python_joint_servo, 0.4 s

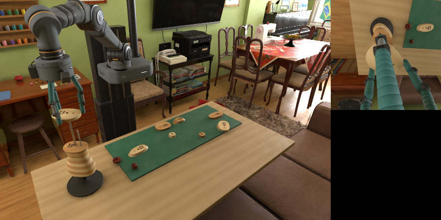R joints 21 29 42 54 -31 101 51, 497 -405 1150, 0 0 -100, -74 67 0, 86. Torso joints 866. Base. Camera 1224 -502 1526, -71 51 -49, 58 81 -1
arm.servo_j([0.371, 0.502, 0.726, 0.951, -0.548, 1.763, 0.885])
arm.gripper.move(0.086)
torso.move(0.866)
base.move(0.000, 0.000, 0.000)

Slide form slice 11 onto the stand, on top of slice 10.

arm.servo_j([0.351, 0.529, 0.731, 0.980, -0.528, 1.717, 0.897])
arm.gripper.move(0.078)
